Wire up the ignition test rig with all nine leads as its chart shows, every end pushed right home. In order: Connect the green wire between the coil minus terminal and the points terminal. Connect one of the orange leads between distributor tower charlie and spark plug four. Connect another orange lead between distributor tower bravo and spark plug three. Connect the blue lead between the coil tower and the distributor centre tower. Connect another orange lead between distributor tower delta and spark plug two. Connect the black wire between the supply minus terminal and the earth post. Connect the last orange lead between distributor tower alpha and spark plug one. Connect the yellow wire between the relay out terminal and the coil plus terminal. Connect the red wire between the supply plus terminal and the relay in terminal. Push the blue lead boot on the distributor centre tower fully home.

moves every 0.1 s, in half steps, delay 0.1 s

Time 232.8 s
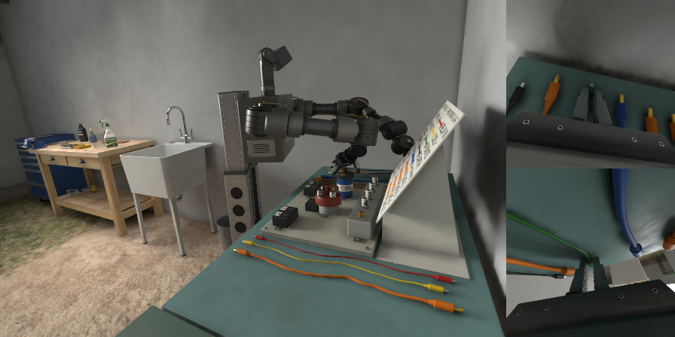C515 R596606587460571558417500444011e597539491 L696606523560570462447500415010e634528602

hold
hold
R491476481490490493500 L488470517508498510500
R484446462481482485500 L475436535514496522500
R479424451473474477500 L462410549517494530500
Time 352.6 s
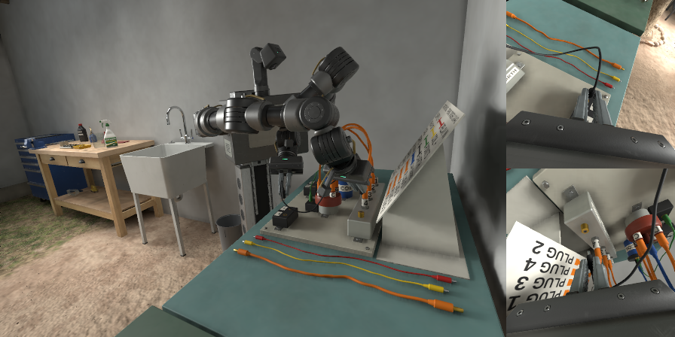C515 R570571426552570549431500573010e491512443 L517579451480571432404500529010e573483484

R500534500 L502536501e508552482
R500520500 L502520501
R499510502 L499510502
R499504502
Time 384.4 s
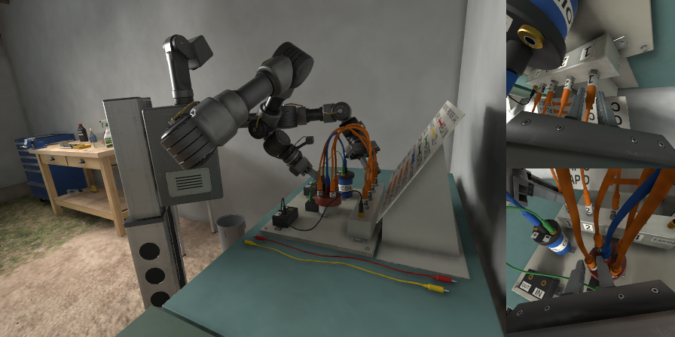C515 R555578477571570498497500400022e529479454 L606578487516571431597500523022e534524547

R482436501 L487434553
R490418498e462420467 L486418551
R497404497499500502500e449404453 L485404544500502500500e486434540
R503392493500500504500e439394435 L476392529504506500500e484414530
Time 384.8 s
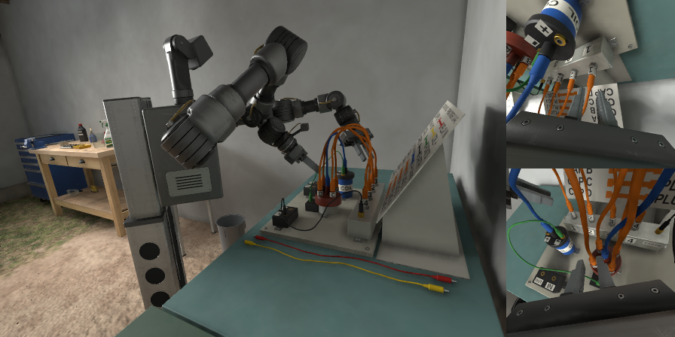C515 R552565477571570498497500400022e523467450 L604565497516571431597500523022e532518557

R508384488500500509500e445402413 L466384517508510501500e479396517
R513382482500500513500e462418395 L450382508513514501500e474386510
R518390475501500516500e479442387 L435390508516518503500e464384506
R528404469502500519500e491462390 L417404508521522503500e456386509
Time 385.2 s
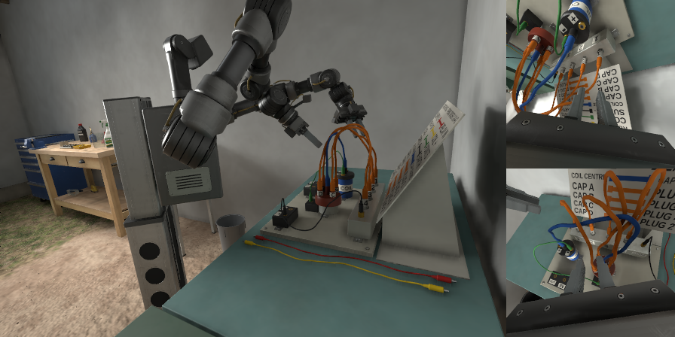C515 R553542475567574498497500400022e513448434 L597542502512574434599499517022e528498562

R534420465501498522500 L403420511523528502500e449394510
R535440461500498524500 L387440512526532501500e444404516
R537454457500498524500 L377454514527536499500e439410518
R537466457500498524500 L379466515527534499500e440420516
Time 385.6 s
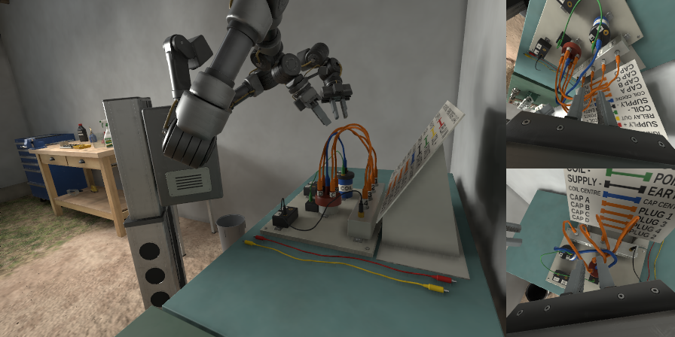C515 R560525468555584499498500400022e512442413 L578525503501584445600498499022e518476565

R533476462501500522500 L395476514522530499500e450438508
R527482470501500516500 L421484510518524499500e464456501
R517490481500500509500 L448490507511518501500e473468496
R509494491500500504500 L474496504506510501500
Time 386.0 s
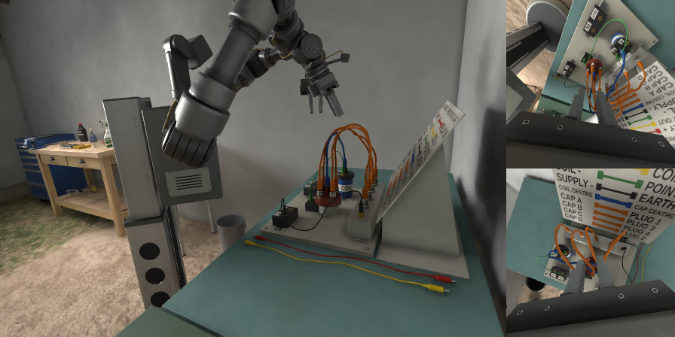C515 R566519460541591500499500400022e515444404 L557519506492591460598499479022e507463568

R503498497
L498500499
hold
hold
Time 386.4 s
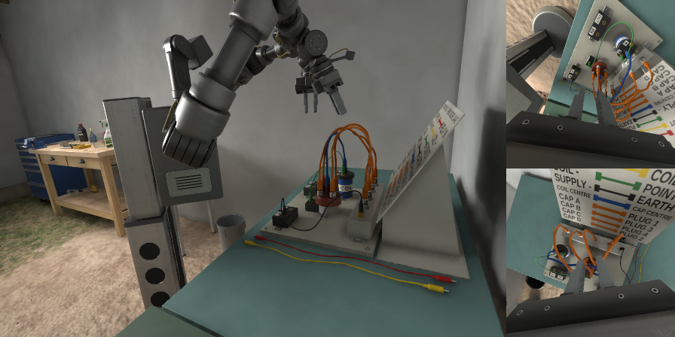C515 R567518459540592500499500400022e515444403 L553518506491593463597500474022e505461567

hold
hold
R499500502
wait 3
B500500497
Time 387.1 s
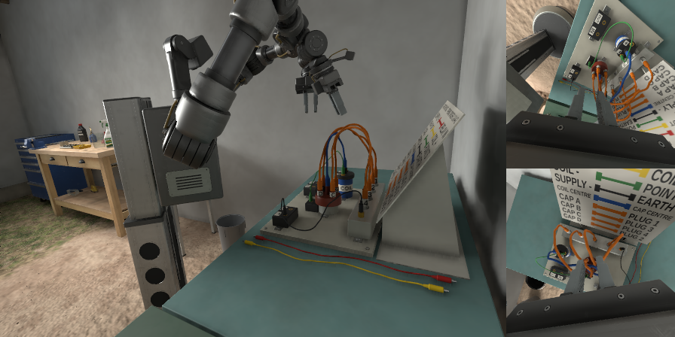C515 R567518459540592500499500400022e515444403 L553518506490593463597500474022e505461567

B500500488
B500500475
B500500461
R501500494 L501500494 B500500449
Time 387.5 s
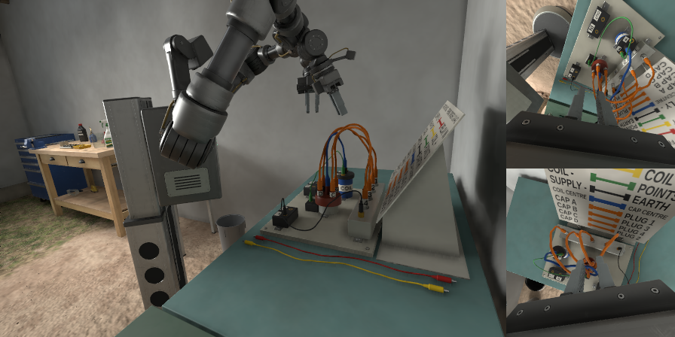C515 R567518455540592498495500400022e513444400 L555518502489592463596500471022e508461565

B500500439
B500500431
B500500426
R498500499 L498500499 B500500423
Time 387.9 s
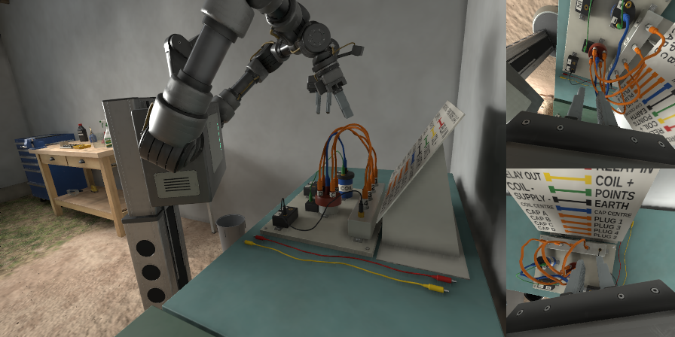C515 R563518431539592492478500402022e500444387 L559519480483592466589500455022e524461550

B500500425
B500500426
B500500432
B500500439
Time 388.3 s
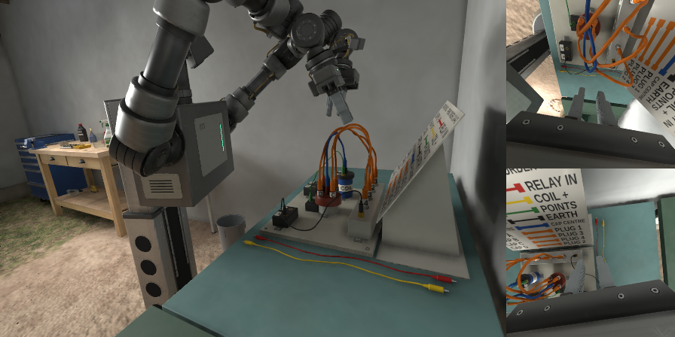C515 R552519403536592483457500410022e481444374 L559519451476593471577500436022e541461527

B500500450
B500500460
R500500504 B500500473
L501498503 B500500487
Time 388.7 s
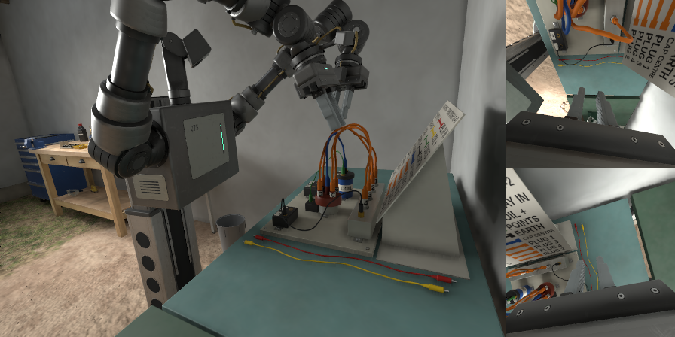C515 R541518385533592478443500418022e466444367 L555519431472593475566500425022e549461509

R502500505 L502498505
L502500505
hold
hold
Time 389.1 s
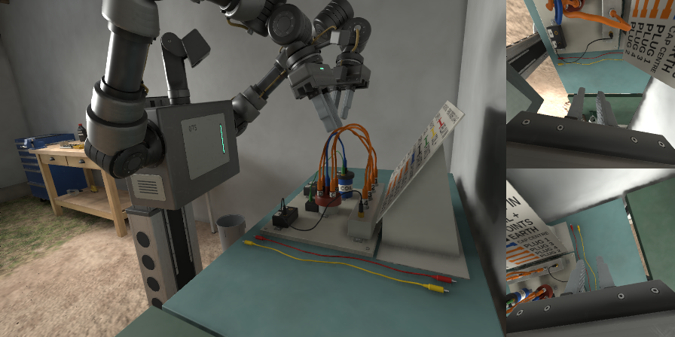C515 R539519383532592477441500419022e463444367 L554518429471593476564500423022e550461507

hold
R520504485497498497512 L463500523499516502503
R544508472496498494500 L425500549499532502500
R560518464494498493500 L398500564498542504500
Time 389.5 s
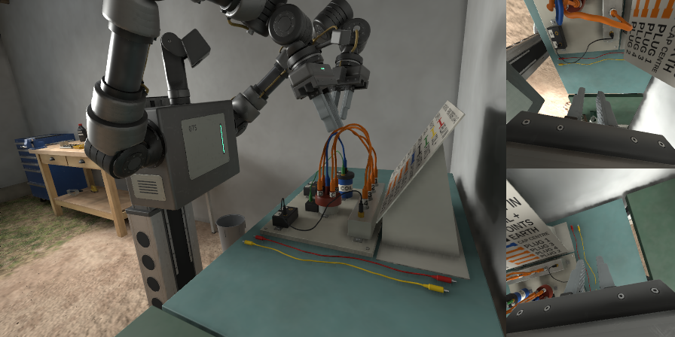C515 R540519382533591477442500419022e464444367 L552519430470592477561500421022e550461509

R566528462494498493500 L390502562498546504500
R567544458493498490500 L384512553498550504500e503504532
R569558459493496490500 L383524539500554504500e505506509
R564572465493496490500 L387542521500554504500
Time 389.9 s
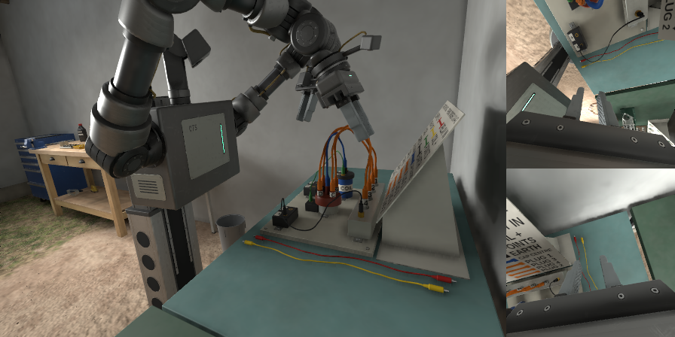C515 R553524374538589474443500418034e472450366 L530520443463592486534499406025e551462518

R561580473493498490500 L395558505500556504500
R555588481494498489500e550550496 L407578486500556504500
R550590487494498489500e549552498 L421590471500554504500
R538588493493498490500e546556495 L437600460502550505500
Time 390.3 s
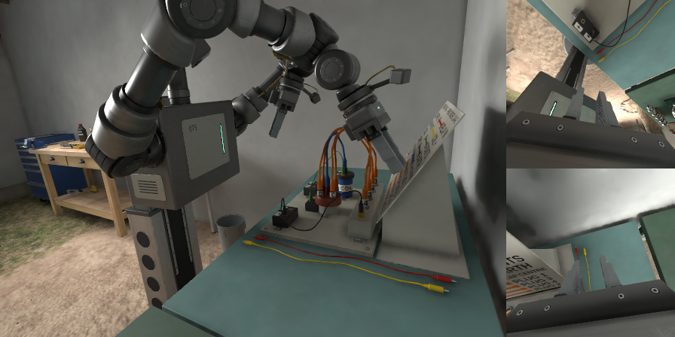C515 R566540369544585471444500417034e483460364 L509531444458591502496500400025e554465508

R531588499495498491500e548572482 L446606455501548503500
R528588502495498491500e544584472 L458610452501546503500
R523588502495498491500e540582479 L467610452499546502500
R520588505495498491500 L474616455499544502500
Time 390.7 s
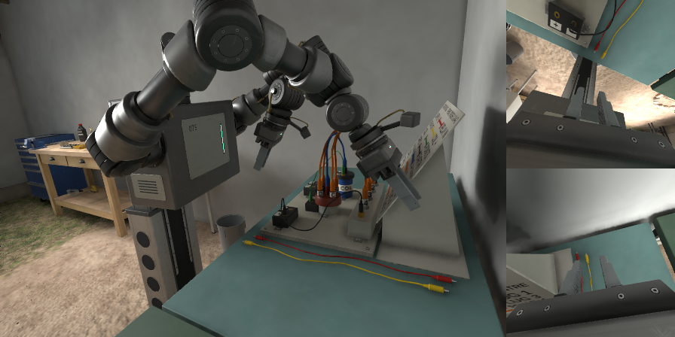C515 R573558368549581468445500416034e492474361 L498552435459590517462501407025e552473483

R515586505494498493500 L480616462499540502500
R514582504496500494500 L484614473500534500500
R512580503498500495500e526576492 L486608483498528499500e468556426
R511572501497500497500e518570489 L487590494498518499500
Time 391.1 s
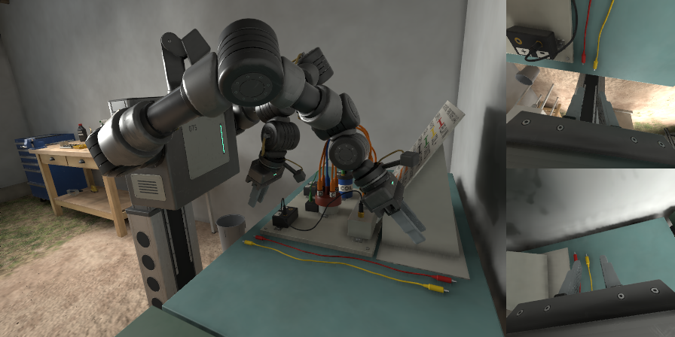C515 R577576369553578466446500416034e500488361 L494576427465589529437500422025e545486460

R509566500 L483572503498510499500
R511548501 L482548511500504500500
R511536501 L482530516
R507522499 L486518511498500499500
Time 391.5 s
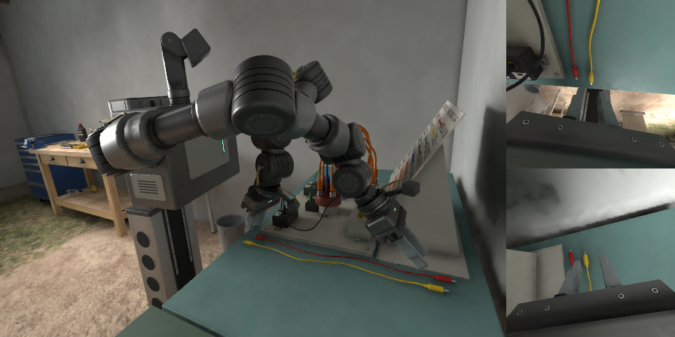C515 R579590368554576465446500416034e503501360 L490591427467589532430500428025e542495452

R503514499 L490510507
R501506498 L495504502
L497502501
hold
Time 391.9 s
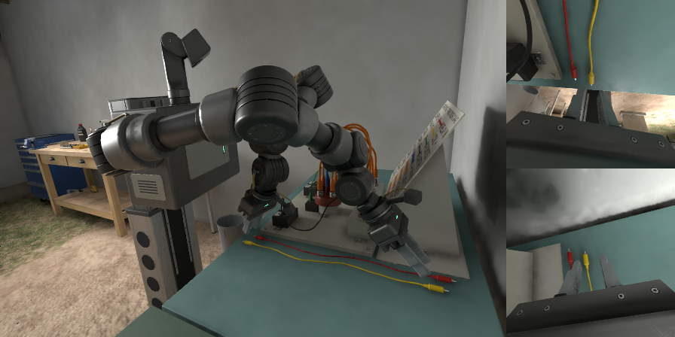C515 R580593368554576465446500416034e504504360 L488594429468589532430500428025e542497452

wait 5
R499498497
hold
R500500500
hold
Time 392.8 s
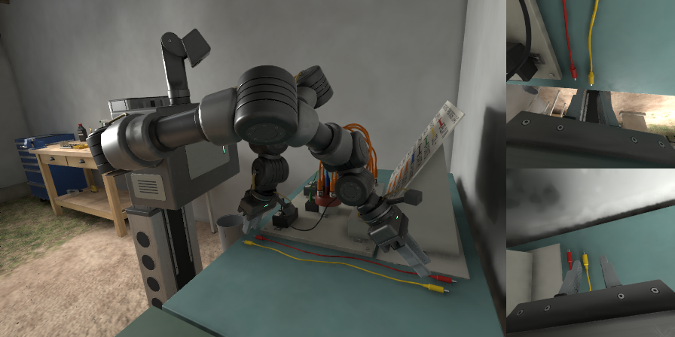C515 R580593368554576465446500416034e504504360 L488594429468589531430500428025e542497452

hold
R512516497498498495500e503522497 L495516506515500516500
R525532494495498491500e506548496 L492532512527498528500
R527544493493498490500e509558500 L492542512532498532500
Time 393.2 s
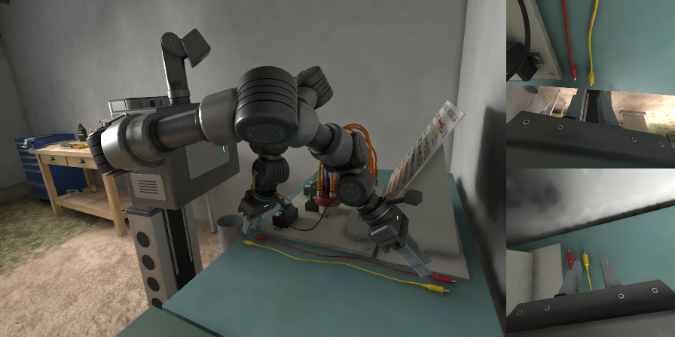C515 R581594368556575465447500415034e504505360 L488595430465587534430500428025e543499451

R525542494495498491500 L496538509525498527500
R513536500e505544498 L495534506515500516500
R504528502497500497500e501544494 L496528505506500505500
R500520500e497528497 L497522501502500501500
